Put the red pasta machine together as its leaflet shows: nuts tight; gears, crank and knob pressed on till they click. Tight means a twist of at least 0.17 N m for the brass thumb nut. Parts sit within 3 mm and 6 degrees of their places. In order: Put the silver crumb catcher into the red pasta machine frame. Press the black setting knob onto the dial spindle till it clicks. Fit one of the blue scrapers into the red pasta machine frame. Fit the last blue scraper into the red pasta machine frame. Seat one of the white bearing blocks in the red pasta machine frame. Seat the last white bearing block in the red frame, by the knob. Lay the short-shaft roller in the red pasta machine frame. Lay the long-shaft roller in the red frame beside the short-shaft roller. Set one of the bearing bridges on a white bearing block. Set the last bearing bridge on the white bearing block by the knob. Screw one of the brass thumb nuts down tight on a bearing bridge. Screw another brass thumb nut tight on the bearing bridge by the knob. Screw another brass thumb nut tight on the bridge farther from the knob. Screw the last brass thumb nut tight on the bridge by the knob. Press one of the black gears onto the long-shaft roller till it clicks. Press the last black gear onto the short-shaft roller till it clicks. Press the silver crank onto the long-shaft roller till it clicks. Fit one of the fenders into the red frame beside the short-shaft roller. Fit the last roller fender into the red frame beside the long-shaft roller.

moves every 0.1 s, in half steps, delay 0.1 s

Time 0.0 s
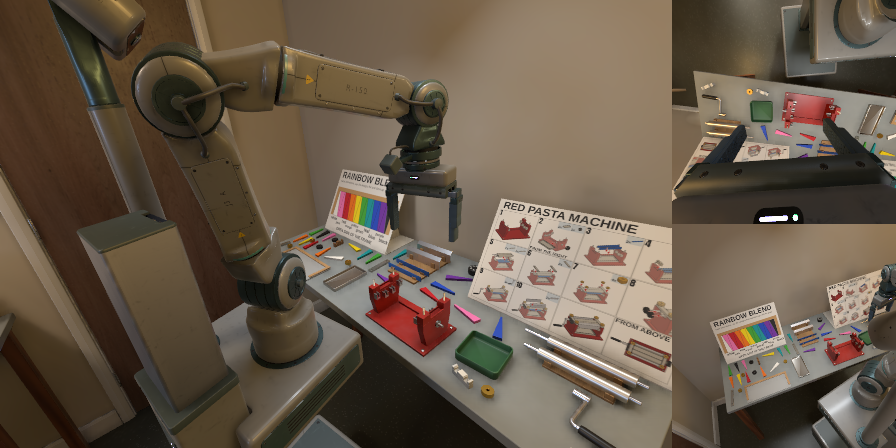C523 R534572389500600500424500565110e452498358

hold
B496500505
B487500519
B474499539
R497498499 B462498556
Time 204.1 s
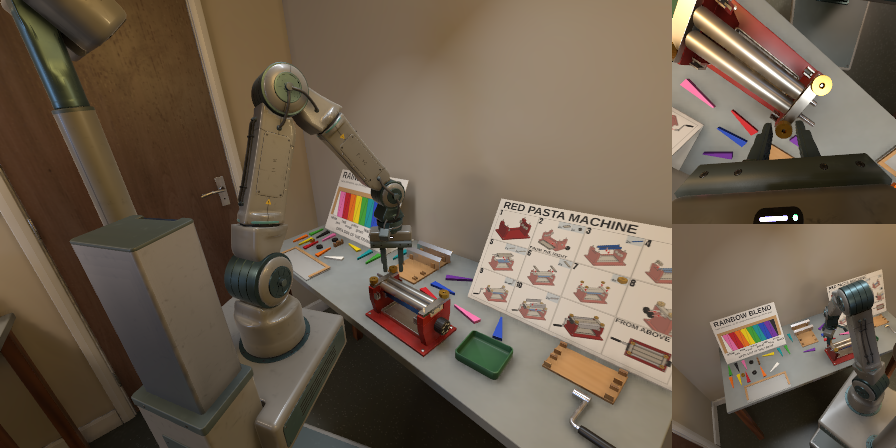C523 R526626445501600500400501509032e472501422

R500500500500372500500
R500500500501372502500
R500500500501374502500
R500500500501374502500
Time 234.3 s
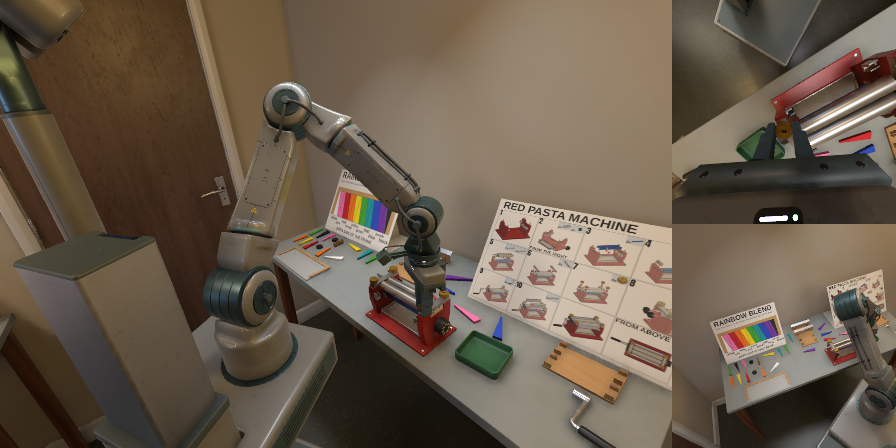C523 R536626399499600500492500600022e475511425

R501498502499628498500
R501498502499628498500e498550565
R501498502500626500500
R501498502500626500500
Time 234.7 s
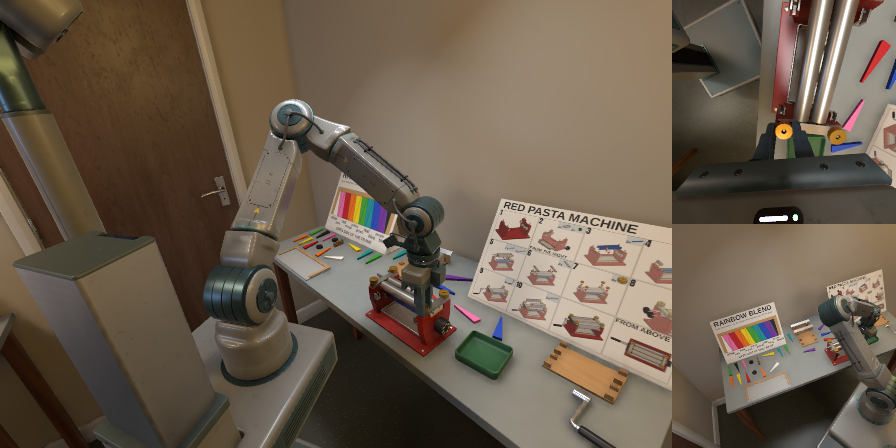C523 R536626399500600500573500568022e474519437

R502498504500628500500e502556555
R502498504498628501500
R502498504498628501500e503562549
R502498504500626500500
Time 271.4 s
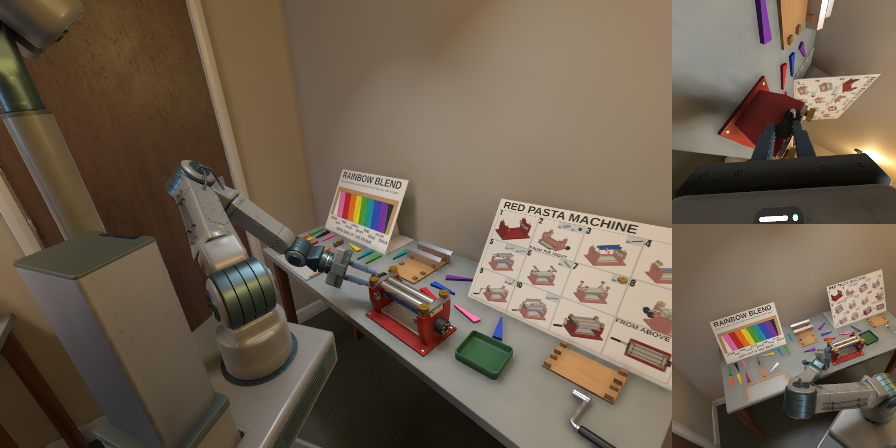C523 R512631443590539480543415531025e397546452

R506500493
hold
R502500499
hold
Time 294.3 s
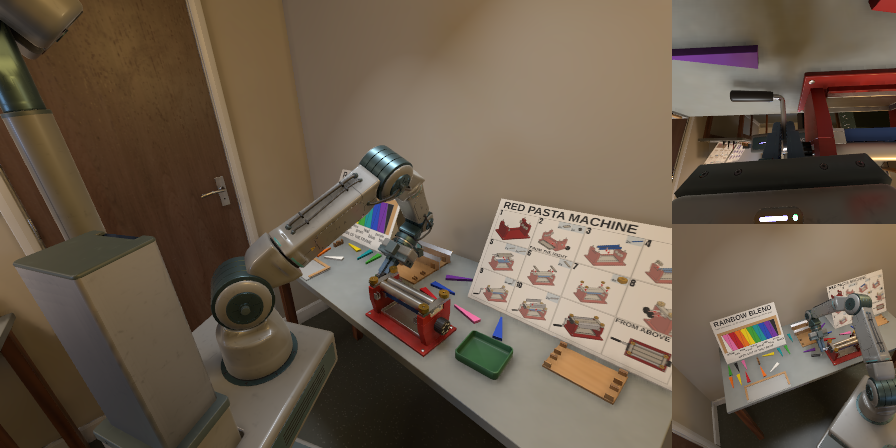C523 R515639452437563456560505421007e521547415

R510500484
R512500483
R514500482
R514498482
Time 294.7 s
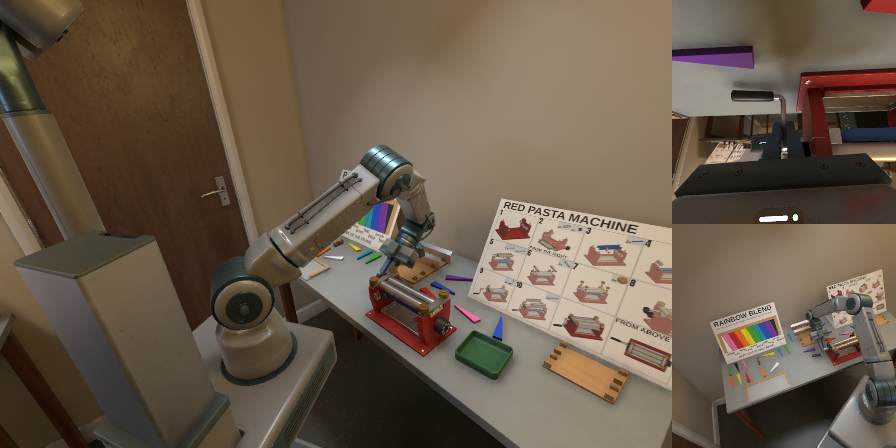C523 R516639451436564456560505420007e521547414

R514498482
hold
hold
R513498485
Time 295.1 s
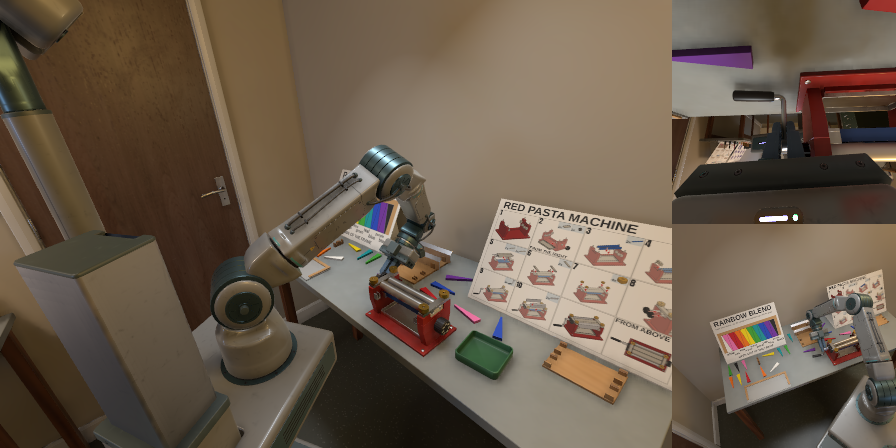C523 R516639451436564457559505420007e521547414

R510498489
R505498496
R499498503
R498498505
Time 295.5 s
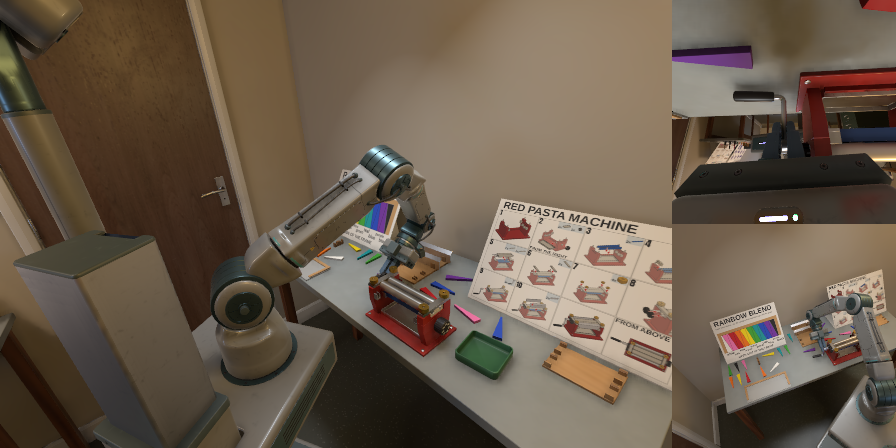C523 R515639451436564457560505420007e521547414

R497498508
R494498507
hold
R497500504
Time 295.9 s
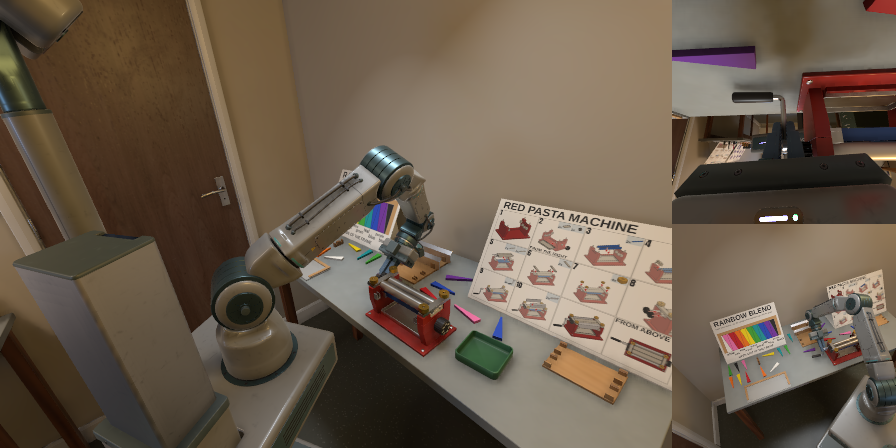C523 R515639452436563456560505420007e521547415

hold
hold
R497498504
R493498508
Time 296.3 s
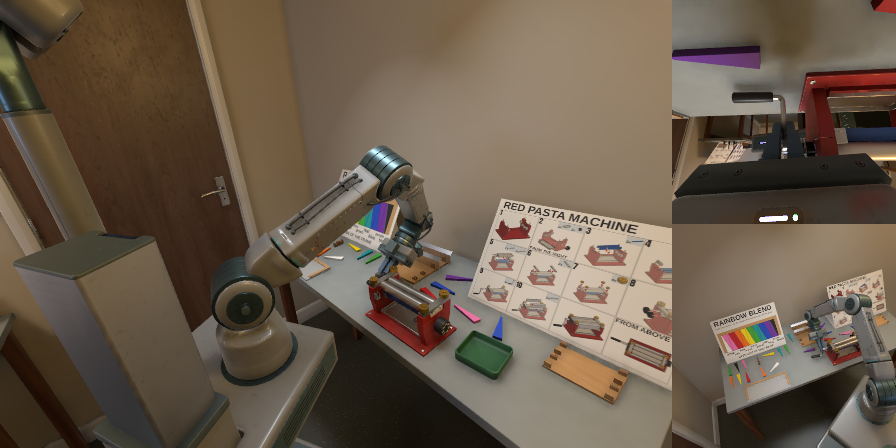C523 R515639452436563456560505420007e521547416

R487498515
R483498521
R485498520
R488500517
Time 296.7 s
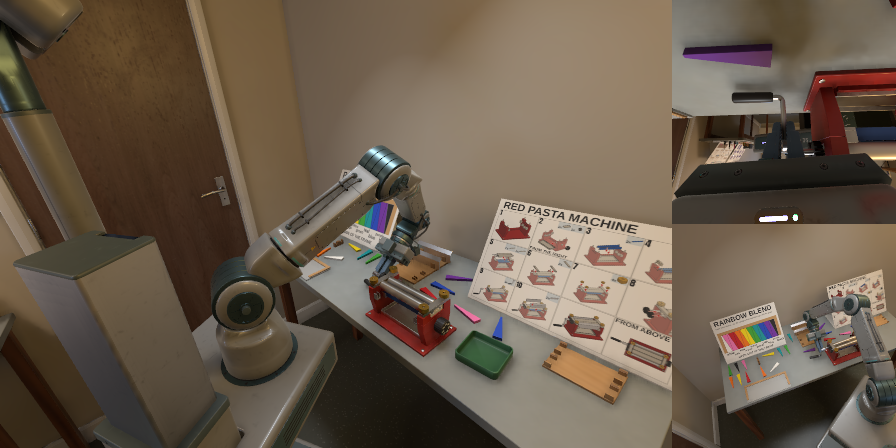C523 R512639455437563456561505421007e520547417

R494500507
hold
hold
hold
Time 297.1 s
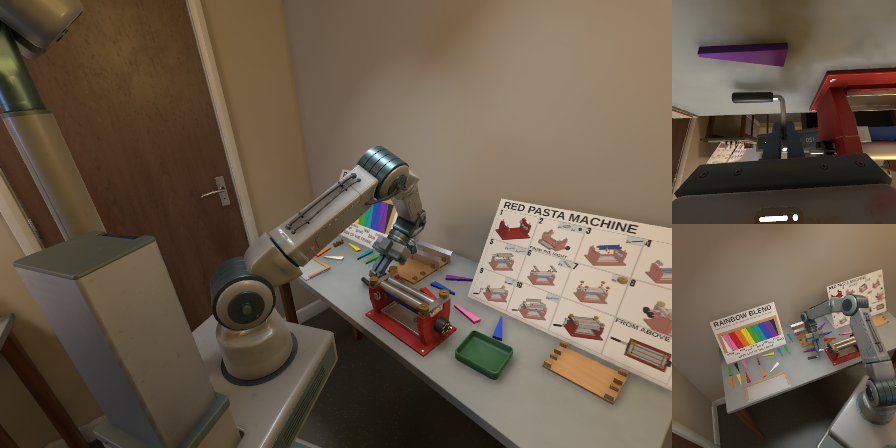C523 R511639457437563456561505421007e520548419

hold
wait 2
R500494500502498504500
R503490496
R507488492501498506500
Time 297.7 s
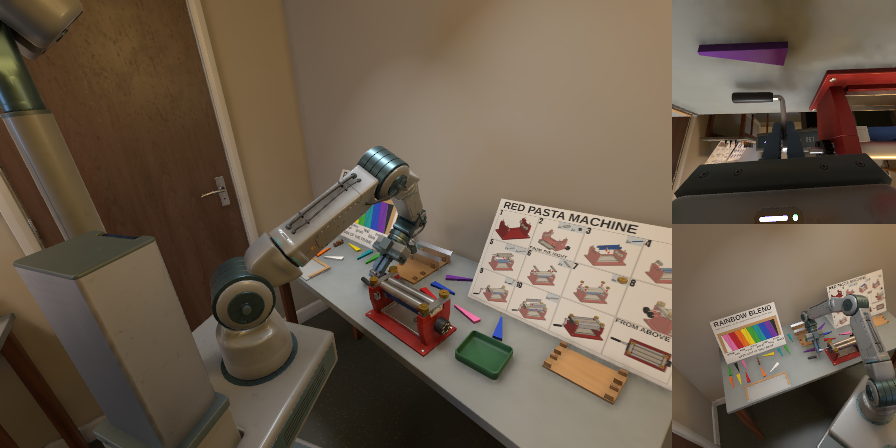C523 R511638457436563456561506421007e520548419

R511488486
R514494482
R515498480501500502500
R514500482
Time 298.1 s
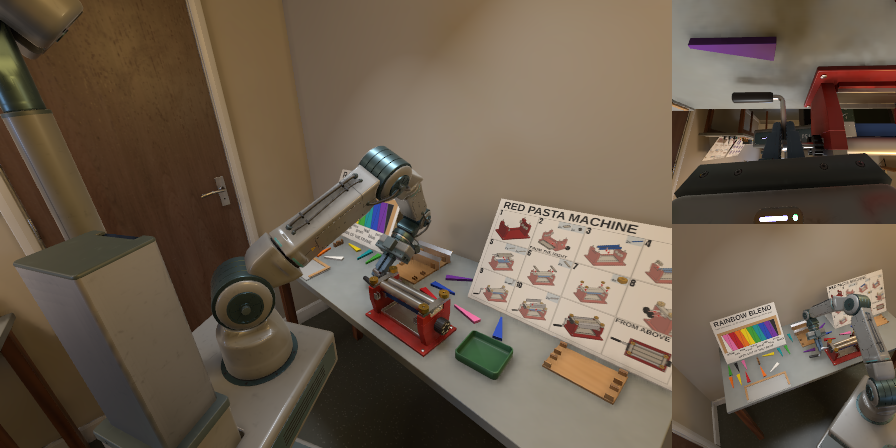C523 R513636455435561456561508421007e521547417

R517500479
R514500478
R511500477
hold
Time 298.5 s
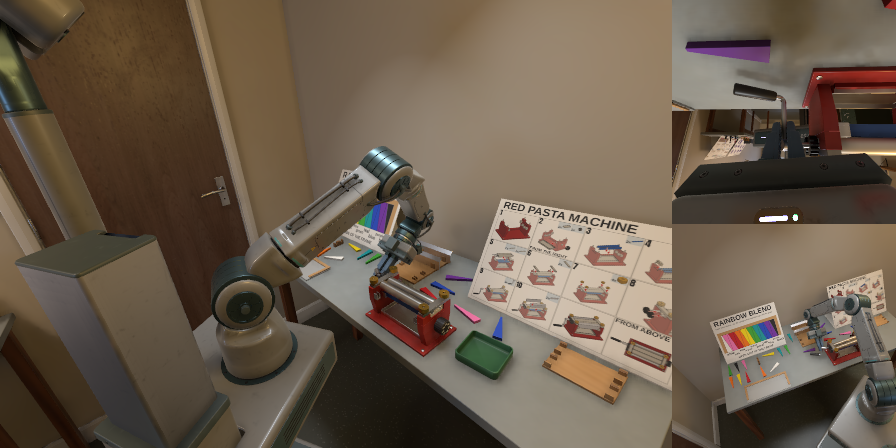C523 R514636454434561456560508421008e521548416

hold
hold
R502500490
R498500496
R491500504
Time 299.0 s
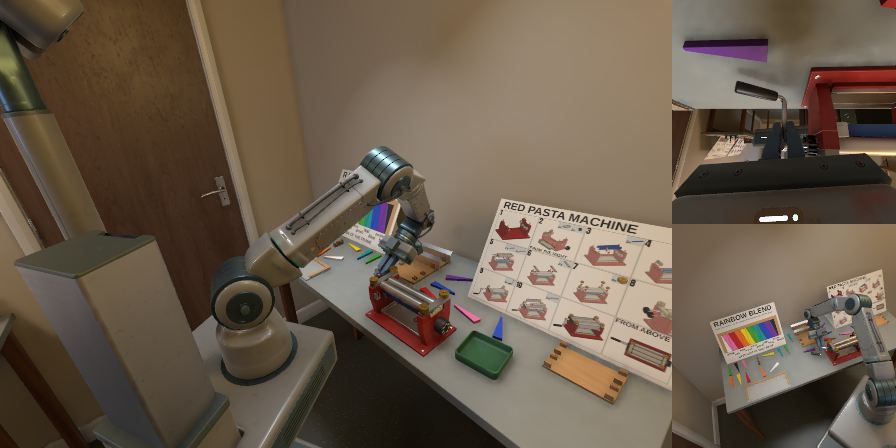C523 R514636454434561457560509421007e521548415

R485500514
R479500521500498500500
R481500520
R488500512
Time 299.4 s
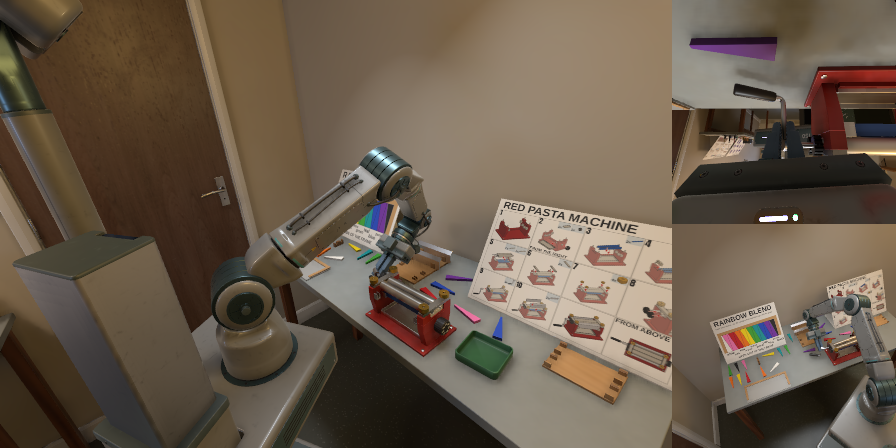C523 R512636456434561456561508421007e521548417

hold
hold
hold
R502498499
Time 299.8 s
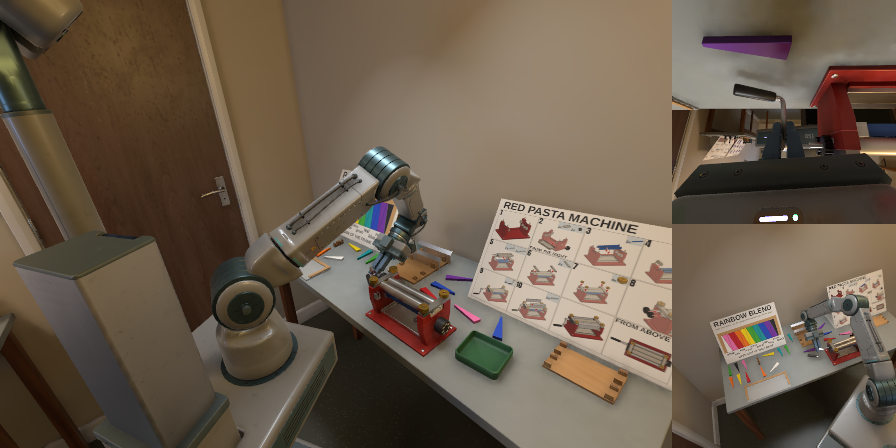C523 R511636457435561455561508422007e520548418

hold
hold
R500500500
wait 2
R494494505505506491500
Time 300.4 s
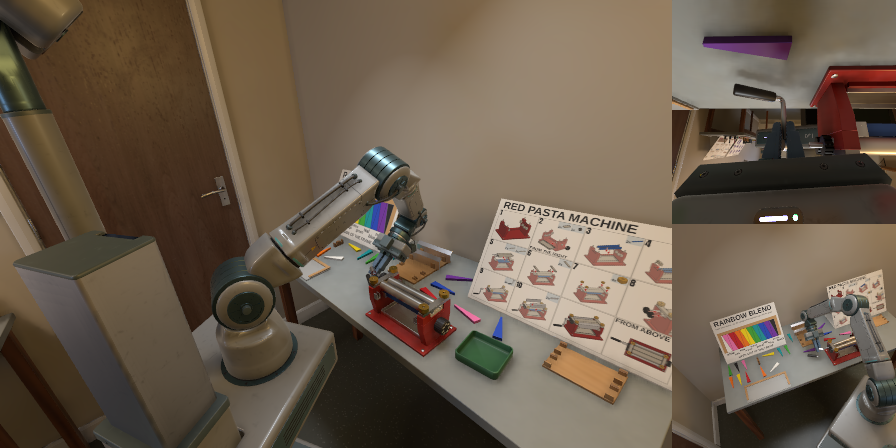C523 R511636458435561455562508422007e520548418

R484488512510512480500
R468486522518524458500
R456492532523534441500
R451500537518540427500
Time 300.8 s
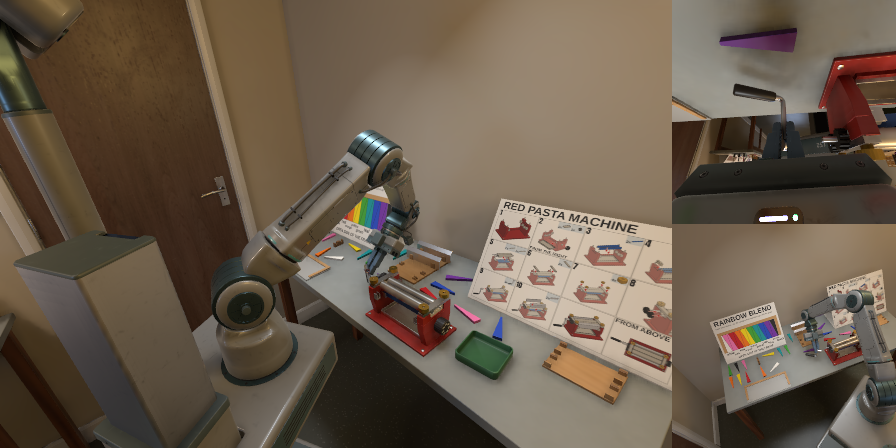C523 R506635461444577468553504415007e516538415

R451508537511544422500
R454512533501548422500
R456510530493548426500
R461512525487548431500
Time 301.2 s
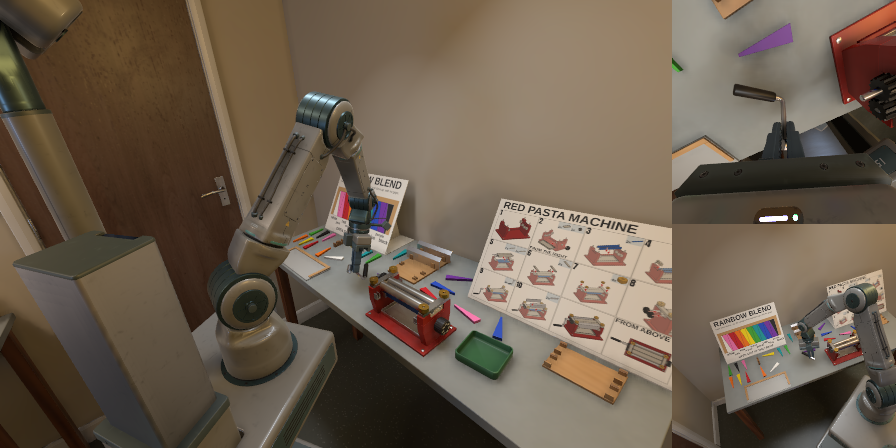C523 R496636467485598485521488403007e493516416

R464512522483548435500
R462516518477550438500
R459522515471554439500
R464526513472548449500
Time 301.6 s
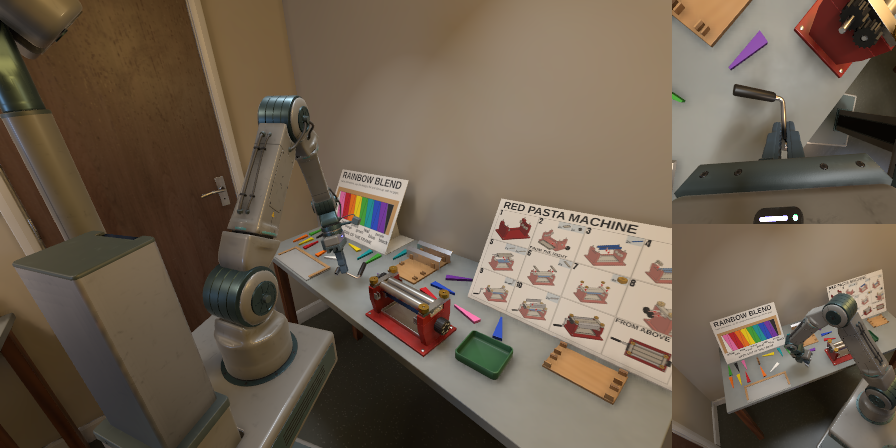C523 R488640471521593471479475405007e470514432

R475526508478534464500
R487518502487518482500
R496510500494508492500
hold
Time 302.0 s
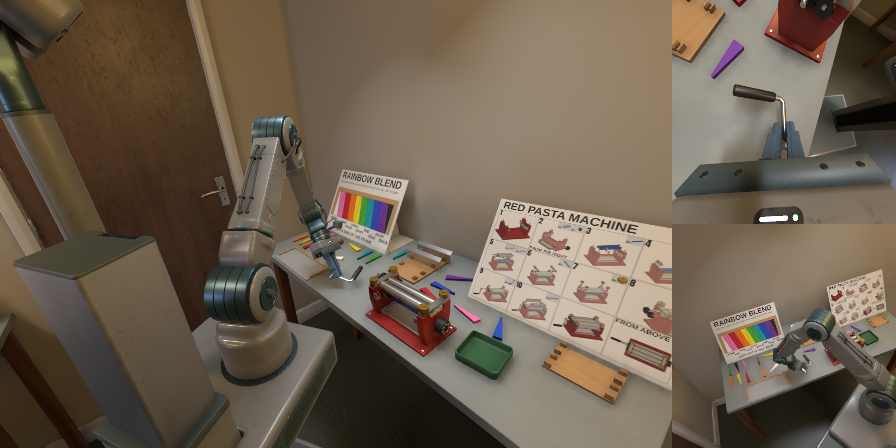C523 R483644472532582453454471416007e459524448

hold
hold
R498500501
hold
hold
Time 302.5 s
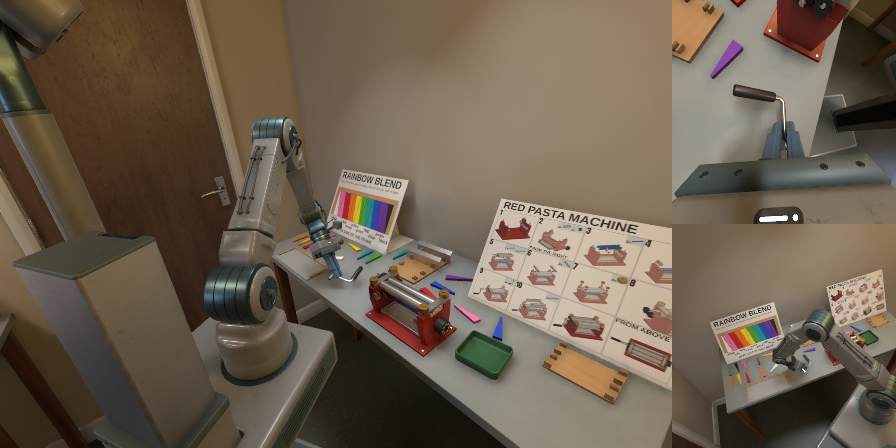C523 R483644472532582453453471417007e459525449

hold
R500506500
R500514500
R500522500
R500526500
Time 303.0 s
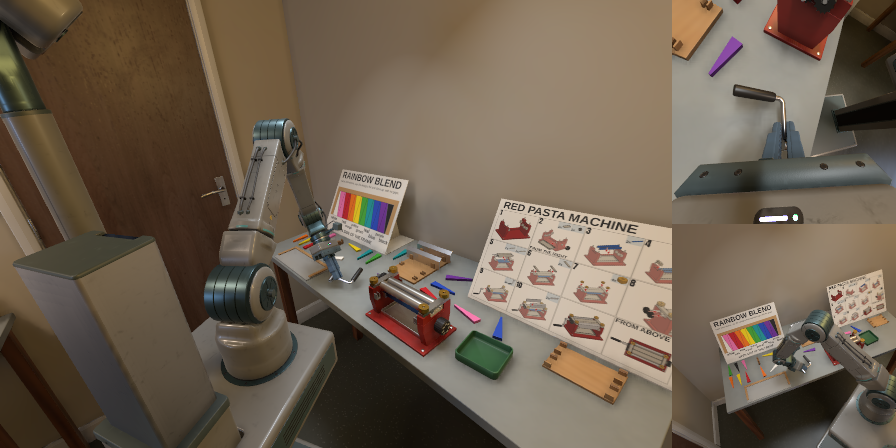C523 R483646472532582453453471417007e459526450

R500522500
R500516500
R500510500
R500508500
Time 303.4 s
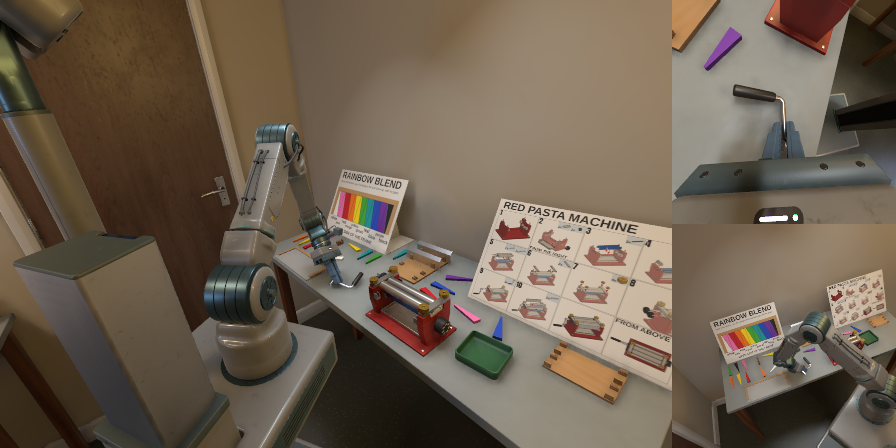C523 R483651472532582453453471417007e460529452

R500506500
hold
hold
R502502499
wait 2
R502500499501500502513
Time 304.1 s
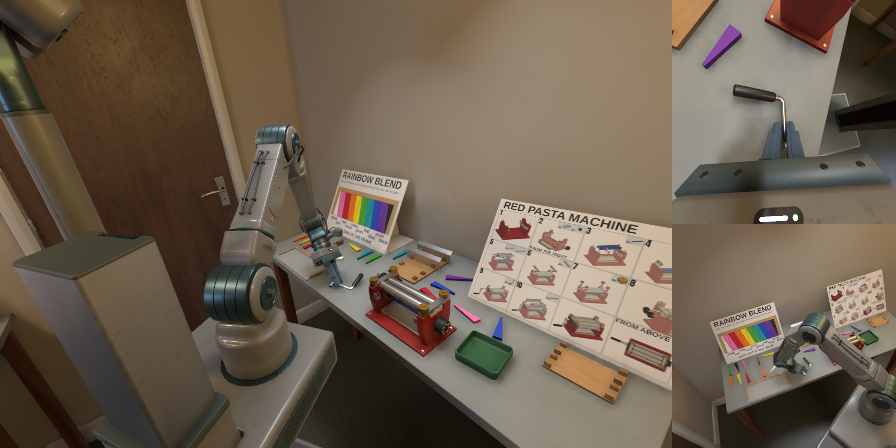C523 R483652472533582453453471417007e460529453

R502498499
hold
hold
hold
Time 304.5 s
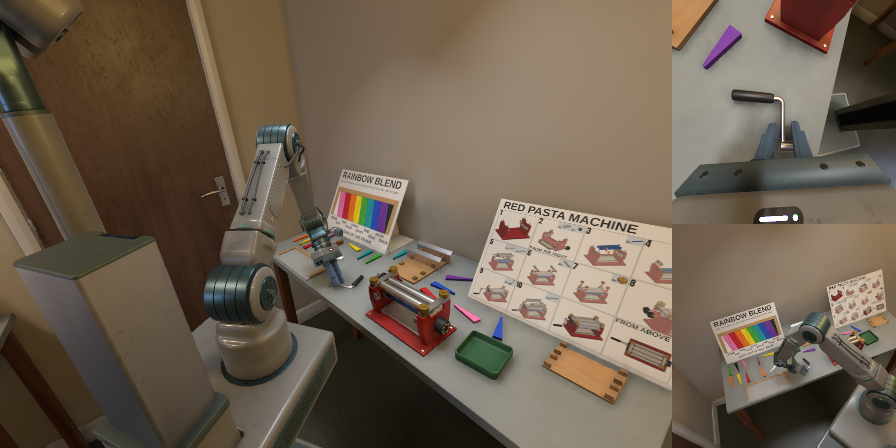C523 R483651472532582453453471417020e460529452

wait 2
R499488503
R495478504
R494466507
R493464508500502500500
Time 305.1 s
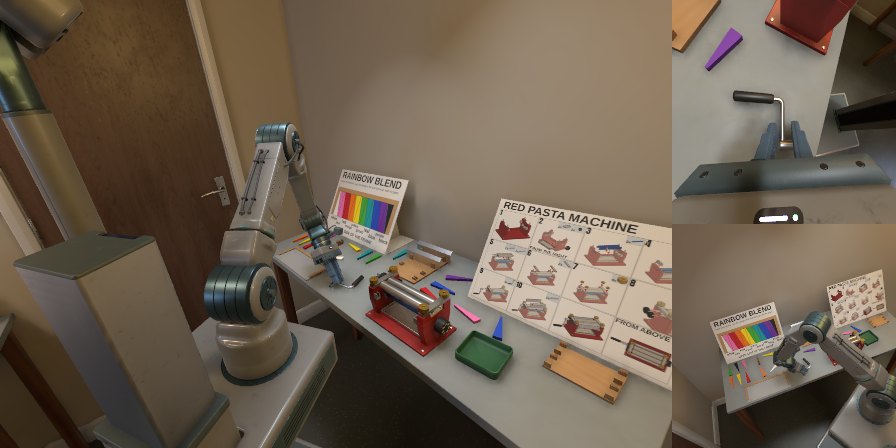C523 R483649473532582453453471417020e460528451

R494470505502512504500
R492482502505528506500
R491488500512552512500
R487490502520572515504
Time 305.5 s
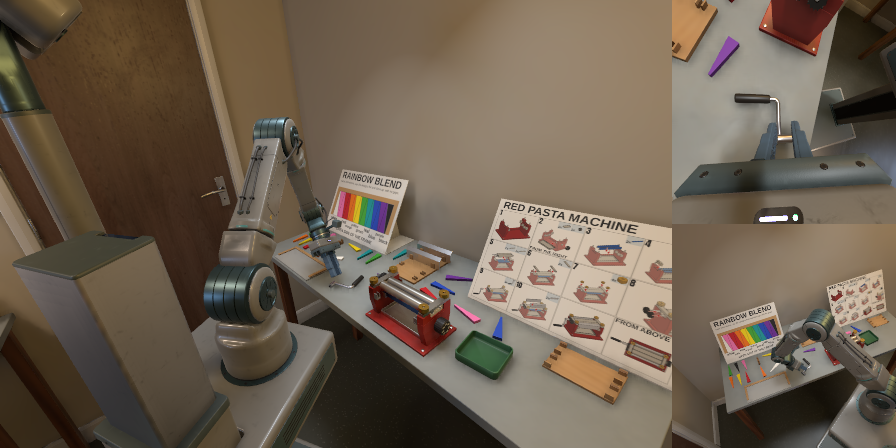C523 R482643474526584452446471421020e461525448

R488492503525584515500
R489496505528588511500
R490498507528588507500
R491496509529588501500
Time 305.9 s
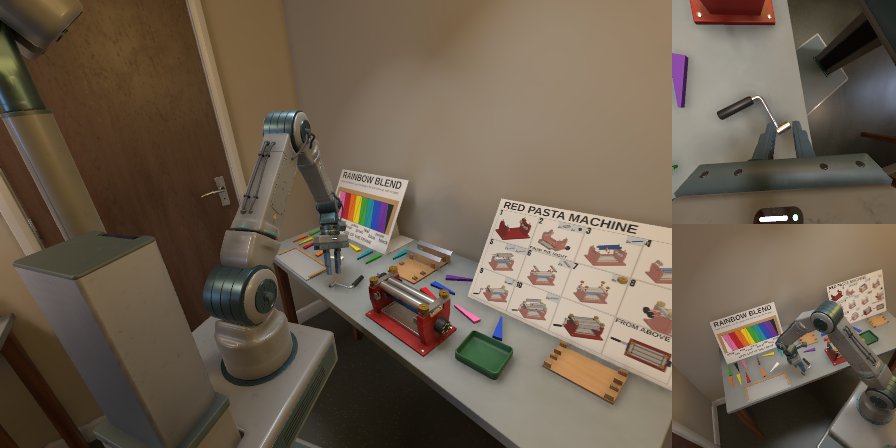C523 R479642474493592461414475456024e469521442

R495496509530588497500
R498498510528588493500
R502500510526586490500
R504498509524586486500
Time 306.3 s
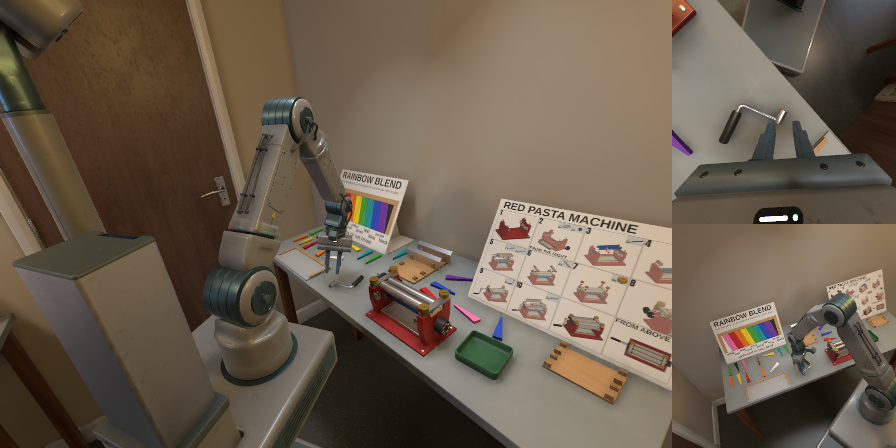C523 R478641476479597490403480510024e472514432

R508498507522586481500
R509498505518586478500
R509500505513586476500
R511500499509586473500
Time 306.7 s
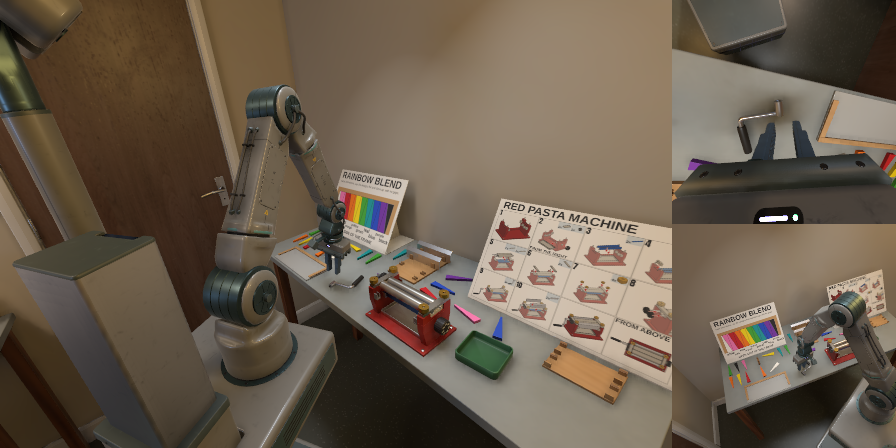C523 R480641478493599515423485562024e465508427

R510500498505580473500e382504532
R509500496501574475500e378518538
R511502495498574477500e370532544
R512502492494578474500e359550549
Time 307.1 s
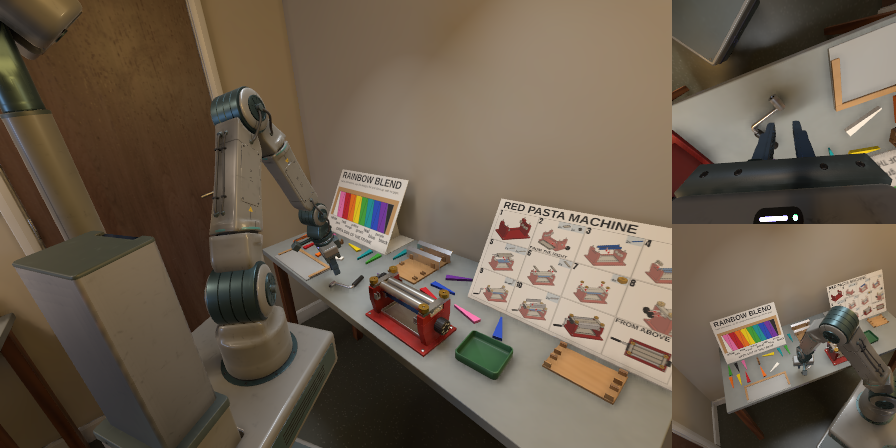C523 R482641477519597517467490594024e444509432

R509500491492582473500e352572552
R506500488487584473500e358592556
R504504489486580476500e387598556
R502508490486570480500
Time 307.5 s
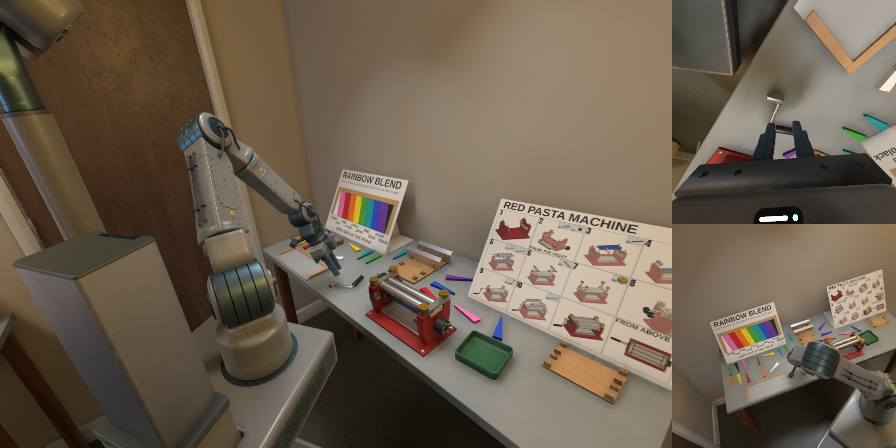C523 R483641476539592495522496597024e416521442

R502510490490550487500
R501506493493526494500
hold
R502502499500502500500
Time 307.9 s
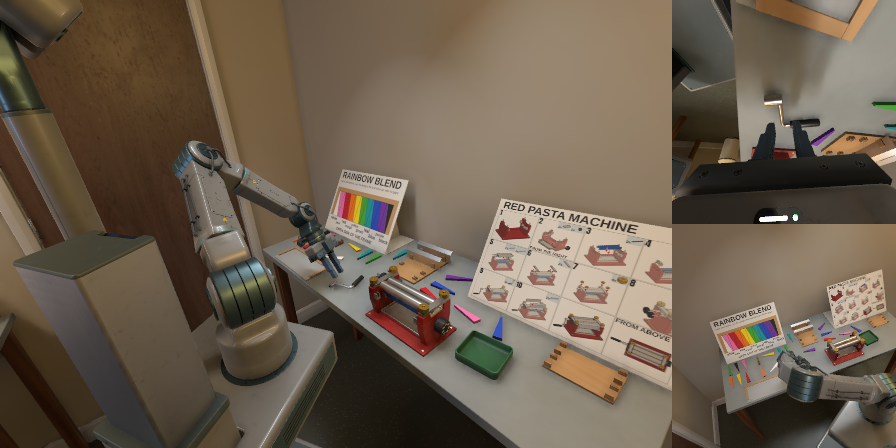C523 R484643474542587473556499583024e406535450

R502502499
hold
hold
R499508498
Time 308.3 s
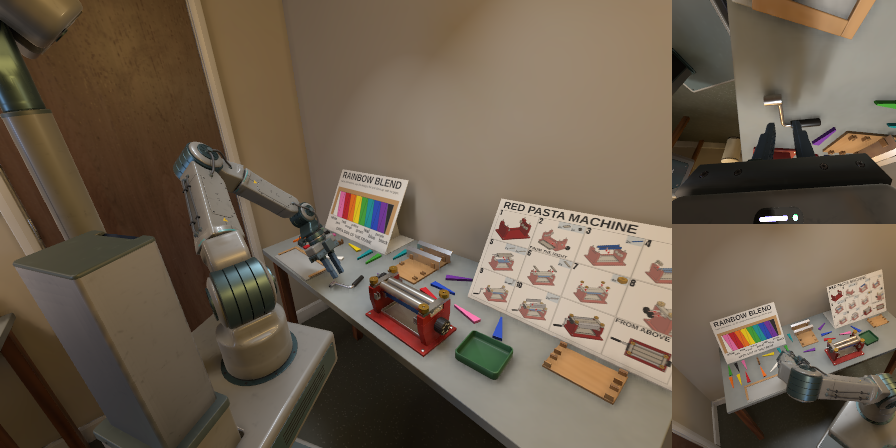C523 R484643474542587473557499582024e406535450

R498520496
R497534495
R498542496
R498540496
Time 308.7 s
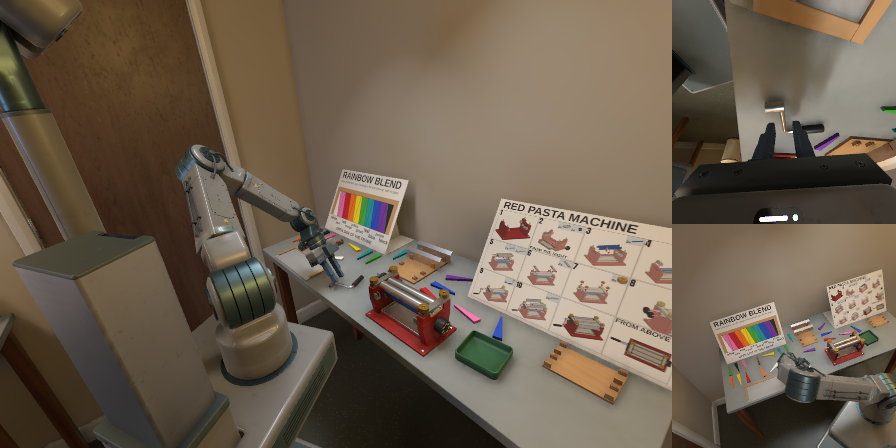C523 R483648473542587473557499582024e406537451

R500530500
R500516500
R500506500
hold
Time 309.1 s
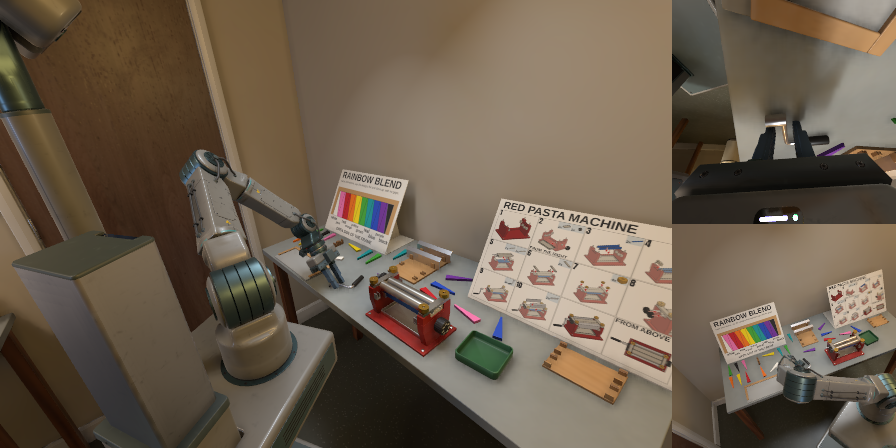C523 R483653473542587472557499582024e407541454

hold
R500506500500500500500
hold
hold
R500504500
R500502500500500500476
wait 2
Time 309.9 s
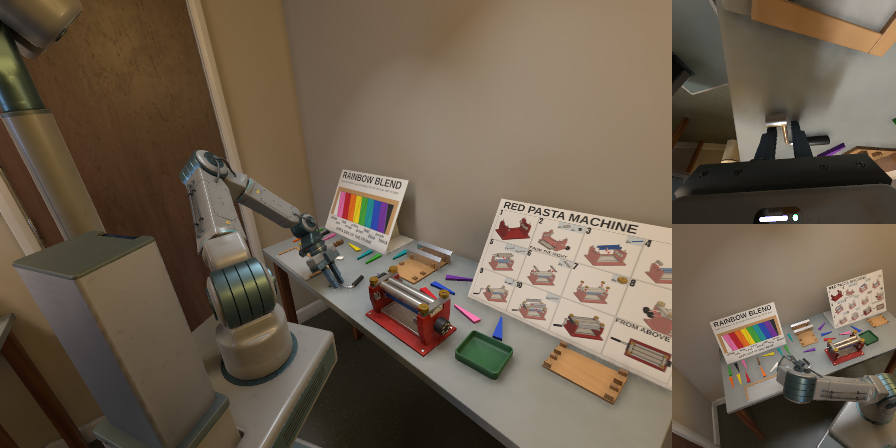C523 R483653473542586472557499582020e407541454

hold
R502500499
R502486499
R502472499501500502500
R506464499505494506500
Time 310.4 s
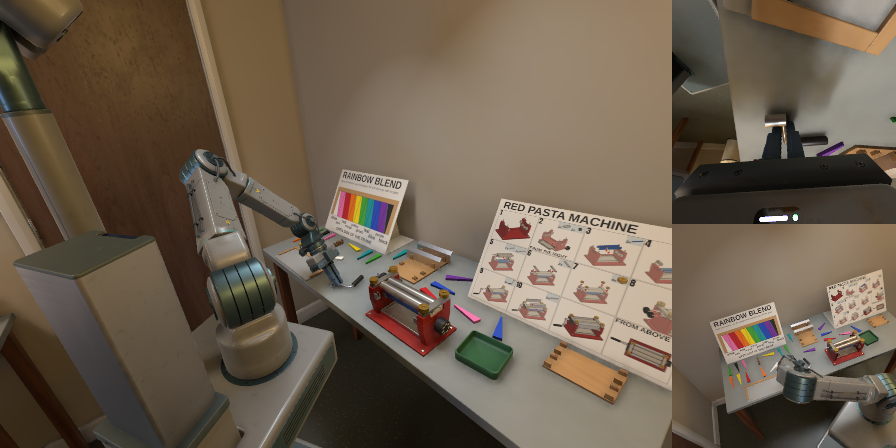C523 R483652473542586472557499582007e406541454

R512466501510484515500
R523466498515468533500
R531460496521454548500e659378438
R537458494520446557500e675396430
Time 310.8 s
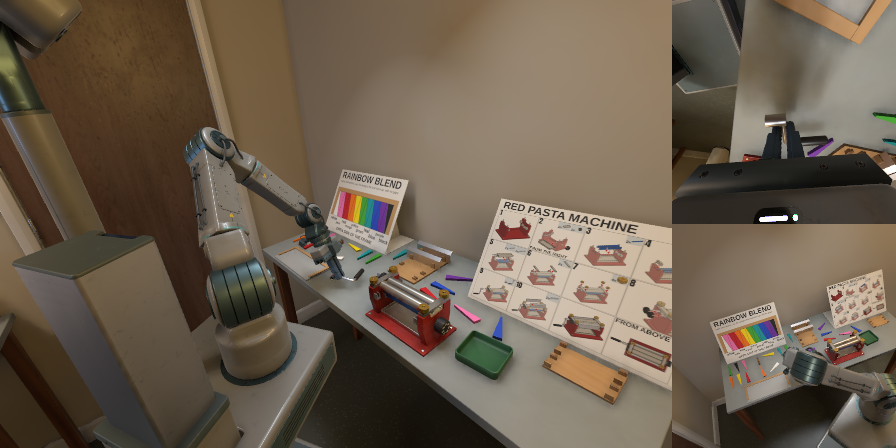C523 R486644473531594485543501590007e417528448

R536460492518442560500e655436444
R535468490510440564500e639474467
R536470487505440566500e632504488
R541474478497440568500
